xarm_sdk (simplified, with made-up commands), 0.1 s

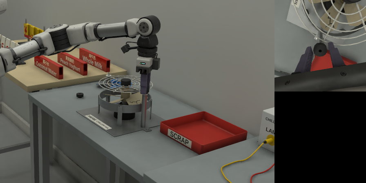R 643 -425 150, 0 0 -100, 95 32 0, 37. Camera -665 -1216 667, 80 50 -33, 55 -84 5
arm.set_servo_cartesian([643.0, -424.9, 150.4, 180.0, 0.1, 108.9])
arm.set_gripper_position(285)

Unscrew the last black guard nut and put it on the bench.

arm.set_servo_cartesian([643.0, -425.0, 150.6, 179.9, 0.2, 109.0])
arm.set_gripper_position(139)
